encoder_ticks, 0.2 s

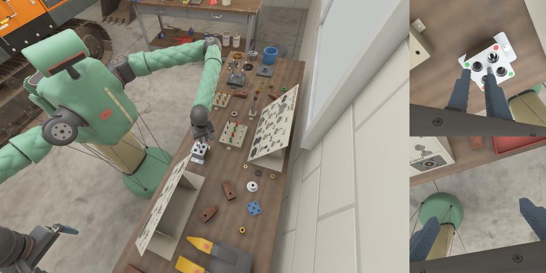R joints 27 103 -7 119 -69 101 -152, 506 -580 359, 0 0 -100, 0 -100 0, 110. L joints 96 38 -93 115 94 -88 35, 678 63 156, 0 0 -100, -67 -74 0, 21. Torso joints 649. Base. Camera 968 -387 984, -30 48 -83, 90 42 -8
2353,3222,1968,3406,1257,3200,314,110,3137,2477,987,3352,3116,1046,2442,21,649,0,0,2048

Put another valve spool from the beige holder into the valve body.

2349,3222,1974,3405,1258,3201,313,110,3133,2522,985,3340,3113,1042,2386,22,647,0,0,2048
